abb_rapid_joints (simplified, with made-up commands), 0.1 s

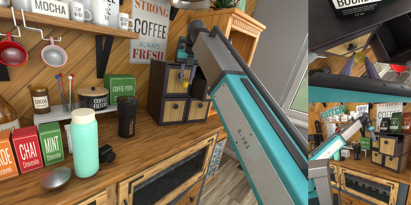R joints 70 124 200 -9 -103 21, 247 -666 312, -3 -39 -92, -100 8 -1, 41. Torso joints 669. Camera 340 142 446, 8 -94 -33, -99 -12 10
MoveAbsJ [70.1,123.8,200.2,-9.2,-102.6,21.0], v10, fine, tool0;
g_MoveTo 41.3;
Set_torso [669.0];

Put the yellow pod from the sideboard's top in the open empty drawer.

MoveAbsJ [74.6,126.1,217.1,-5.9,-101.7,10.9], v800, fine, tool0;
g_MoveTo 38.6;
